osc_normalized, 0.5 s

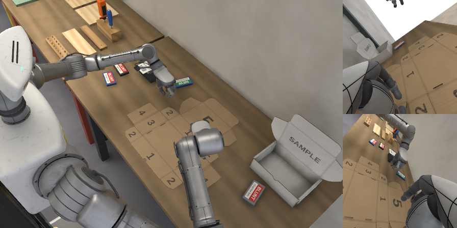R 539 -189 256, 18 0 -98, 46 88 9, 65, tips 10 -4 134, 17 106 135, 7 47 80, -11 43 71. L 678 186 101, 2 -16 -99, -14 98 -16, 5, tips 17 -34 121, 19 -65 121, 7 -47 79, -11 -44 71. Base. Camera 61 -603 1176, 41 49 -77, 79 -61 3

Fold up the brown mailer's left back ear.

[0.075, 0.544, -0.517, -0.028, 0.171, 0.218, -0.25, 0.000, 0.000, 0.000, 0.000, 0.000, 0.000, 0.000, 0.000, 0.000, 0.000, 0.000, 0.000, 0.000, 0.002, 0.000, 0.000, 0.000, 0.000, 0.80, 0.006, 0.001, 0.003, 0.001, -0.004, 0.000, 0.000, 0.001, -0.007, 0.000, -0.005, 0.000, 0.000, 0.000, 0.000]
